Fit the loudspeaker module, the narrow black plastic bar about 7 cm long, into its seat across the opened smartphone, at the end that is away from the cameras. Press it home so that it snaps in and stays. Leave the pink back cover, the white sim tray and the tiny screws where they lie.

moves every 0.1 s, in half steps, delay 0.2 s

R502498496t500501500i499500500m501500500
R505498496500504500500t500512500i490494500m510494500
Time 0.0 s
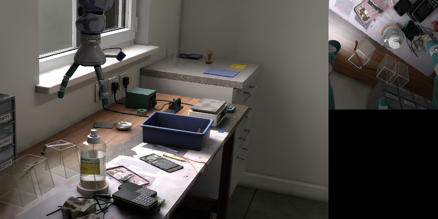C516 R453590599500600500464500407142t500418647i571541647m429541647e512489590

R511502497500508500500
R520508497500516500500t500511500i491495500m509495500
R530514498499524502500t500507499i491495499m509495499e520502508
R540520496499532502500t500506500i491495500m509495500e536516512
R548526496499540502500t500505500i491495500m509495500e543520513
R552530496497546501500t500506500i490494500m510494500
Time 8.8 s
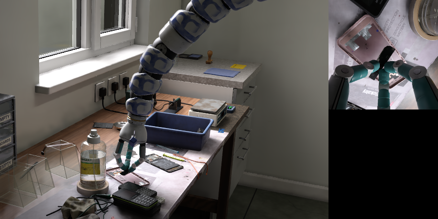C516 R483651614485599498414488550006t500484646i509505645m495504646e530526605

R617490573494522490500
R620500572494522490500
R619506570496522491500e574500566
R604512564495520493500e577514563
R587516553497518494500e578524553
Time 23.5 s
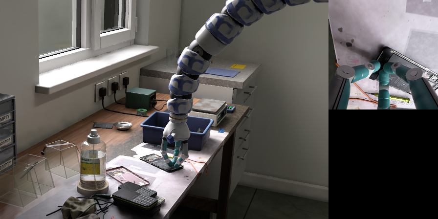C516 R520656636497600501431497572005t500486647i506505647m493506646e558530622

R501500498
R501502498
hold
hold
hold
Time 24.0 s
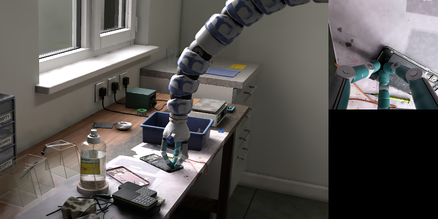C516 R520657636497600501431497572005t500486647i506505647m493506646e558530622

hold
Rt500501499i500499499m500499499
Rt500496500i508503500m493503500
Rt500492500i513506500m488505500
Rt500492500m488506501
Rt500494500
Rt500498500
hold
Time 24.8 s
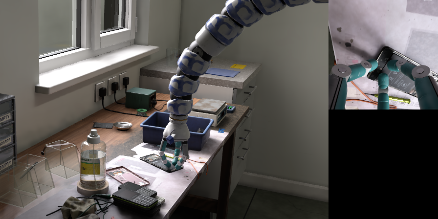C516 R520657636497600501431497572022t500479647i516509646m484509646e558530622

hold
R503492499
R504488497
R510488489500500496500
R517490480499502493500
R519494476
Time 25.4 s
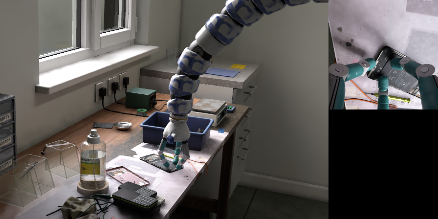C516 R521656636497600501431497572029t500477647i519511647m480512647e558530622

R518496478498500495500
R513498484499500497500
hold
hold
hold
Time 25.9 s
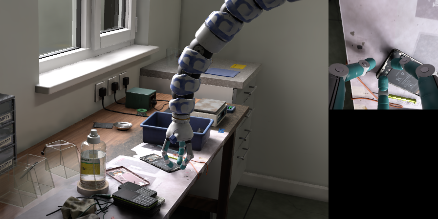C516 R524655633500600500431500573029t500477647i519511647m480512647e557527621

R497502496
R498506495
R498510495
R500512496
R501512498
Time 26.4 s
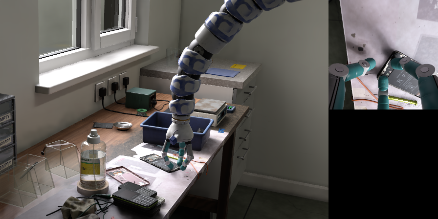C516 R524656632500600500431500573029t500477647i519511647m480512647e556528621

R501514498
R501516498e512522504
Ri501501501
hold
Ri501502502
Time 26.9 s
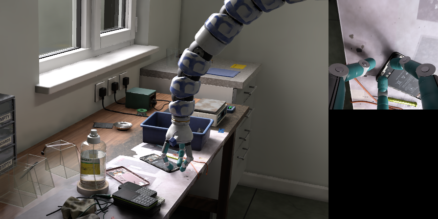C516 R523657632500600501431499573029t500477647i519510645m480510646e556529621

Rm501502502
Ri501503502
Rm501503502
R502516496i501504503
R502520496
Rm501503503
Rm501504503
Ri501505503
Ri501505503
Rm500505503
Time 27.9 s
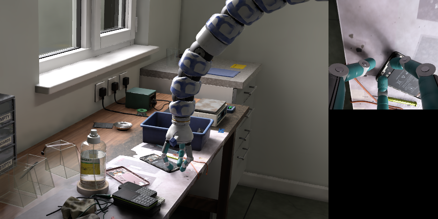C516 R524657632499600501431499573029t500477647i520510646m481510646e557530621

Ri501506503
hold
Ri500506504
R499524497m499506503
R499526497i500507504
R498528499
R498500499500500500500
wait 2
Rm499505502
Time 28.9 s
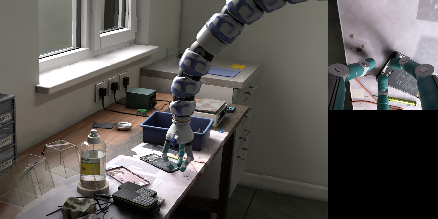C516 R524656632499600501431498573029t500477647i519511647m481511647e557530621

Ri502507501
Rt500496500i506508501m495506501
R501496498499500497500t500485500i518514500m483512500
R501486498t500486500i521514499m481513499
R502464501i520512498m481511498
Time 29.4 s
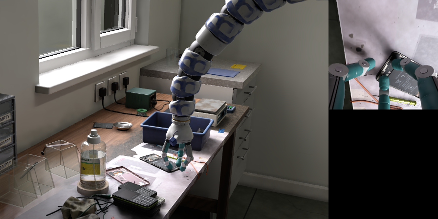C516 R523656632499600501431499573032t500475647i519515648m481514648e557529620

R500442504498500499500i508501498m494501498
R499426511i498494499m501495499e502438505
R495422518i494493500m505494500e498436508
R493430521i495495500e486438509
R492444519i497497500e482450509
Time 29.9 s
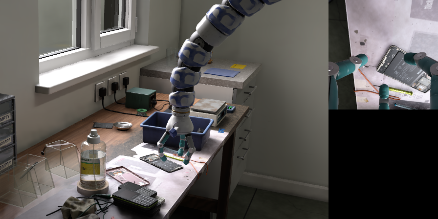C516 R523648633500600500431500573066t500463647i537523647m464522647e557523620

R495464513e483464507
Re490480506
hold
hold
hold
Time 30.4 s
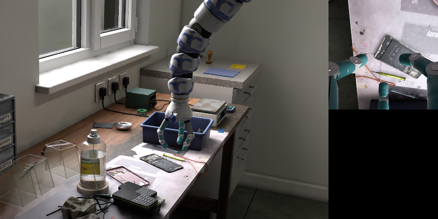C516 R522639637500600500431500573059t500463647i533519647m467519647e555513621

hold
hold
hold
hold
hold
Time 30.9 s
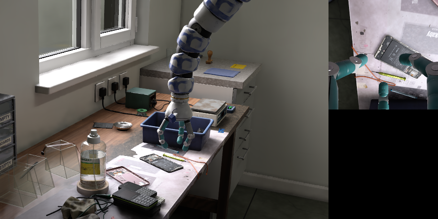C516 R522639637500600500431500573059t500463647i533519647m467519647e555512621

hold
hold
hold
hold
hold
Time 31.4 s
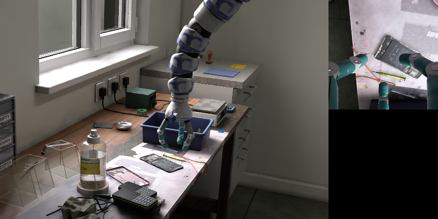C516 R522639637500600500431500573059t500463647i533519647m467519647e555512621

done
